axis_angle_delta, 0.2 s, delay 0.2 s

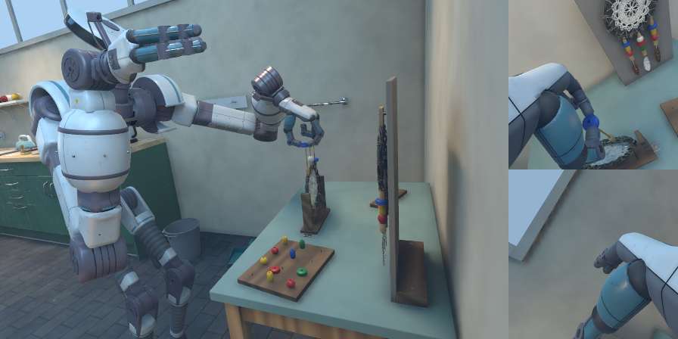R 739 -226 596, 73 68 3, 68 -72 -9, 119, tips 21 -14 152, 30 130 154, 6 130 155. L 699 253 290, 2 0 -100, -99 -17 -2, 10, tips 24 -37 133, 26 -77 135, 8 -56 79. Base. Camera 1161 -660 501, -58 77 -25, 81 57 -13

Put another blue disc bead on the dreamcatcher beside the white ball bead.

right position: 0.0 0.0 0.0; thumb: 0.0 0.0 0.0; index: 0.0 0.0 0.0; middle: 0.0 0.0 0.0
left position: 0.3 0.3 -0.6; gripper: 0.0; thumb: 0.1 -0.5 -0.2; index: 0.0 0.5 -0.2; middle: 0.0 0.0 0.0
base: 0.0 0.0 0.0
